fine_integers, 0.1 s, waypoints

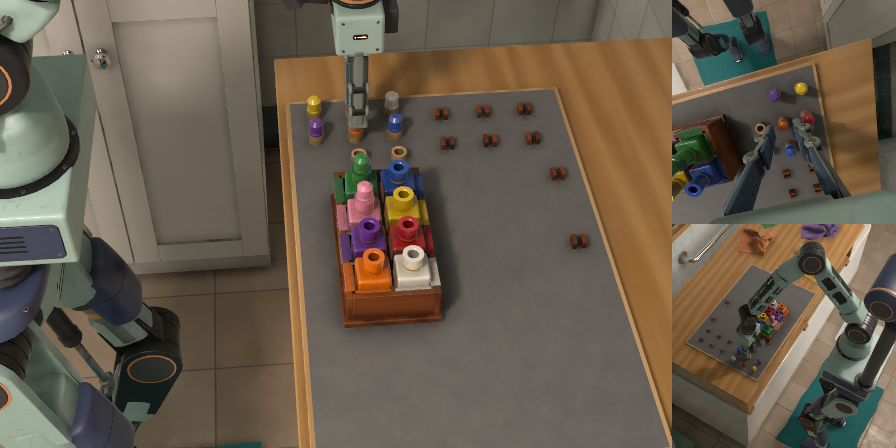R 437 189 75, 1 0 -100, -1 100 0, 33. Base. Camera 333 -857 1037, 5 65 -76, 100 -8 0
43665,18870,7504,-108,31333,-30,3283,0,0,0

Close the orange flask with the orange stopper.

43637,18736,5445,27,31321,-2,3283,35,52,-3
